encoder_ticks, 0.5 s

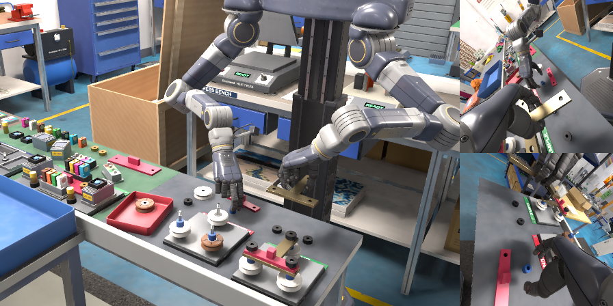R joints 51 39 -101 103 33 -57 9, 411 -22 42, 0 0 -100, 67 75 0, 59, tips 15 10 125, 24 84 126, 6 84 126, -10 40 66, -21 39 59. L joints 62 63 -83 95 95 -80 -61, 423 179 151, 0 0 -100, 0 100 0, 22, tips 15 -28 124, 24 -65 125, 6 -66 125, -10 -43 56, -22 -42 51. Torso joints 647. Base. Camera 1419 593 746, -77 -48 -43, -54 84 3
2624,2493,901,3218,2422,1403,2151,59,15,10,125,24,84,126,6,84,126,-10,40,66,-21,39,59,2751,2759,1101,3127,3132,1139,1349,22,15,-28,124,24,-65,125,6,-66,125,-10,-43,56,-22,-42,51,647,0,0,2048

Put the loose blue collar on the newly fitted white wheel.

2637,2469,871,3179,2397,1448,2138,32,15,23,125,24,69,126,6,69,126,-10,40,66,-21,39,59,2751,2759,1101,3127,3132,1139,1350,7,17,-52,117,23,-55,122,5,-54,121,-11,-42,56,-22,-42,51,647,0,0,2048
